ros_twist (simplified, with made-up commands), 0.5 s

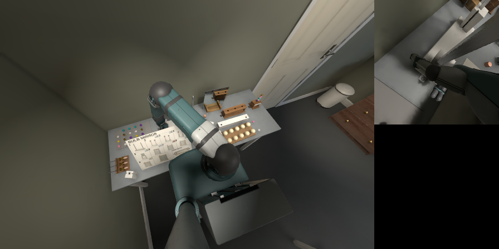R 507 238 76, 4 61 -79, -2 -79 -61, 0, tips 104 42 71, 20 37 112, 5 40 110. Base. Head -18 62. Camera 1 153 1028, 45 -14 -88, -31 -95 0

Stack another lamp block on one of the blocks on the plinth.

twist: {linear: {x: -0.018, y: 0.010, z: 0.095}, angular: {x: 0.00, y: -0.01, z: 0.14}}
gripper: {position: 0.000}
thumb: {thumb_x: 0.004, thumb_y: -0.004, thumb_z: -0.001}
index: {index_x: 0.000, index_y: 0.000, index_z: 0.000}
middle: {middle_x: 0.000, middle_y: 0.000, middle_z: 0.000}
cmd_vel: {linear: {x: 0.000, y: 0.000}, angular: {z: 0.000}}
head: {pan: 0.00, tilt: 0.00}
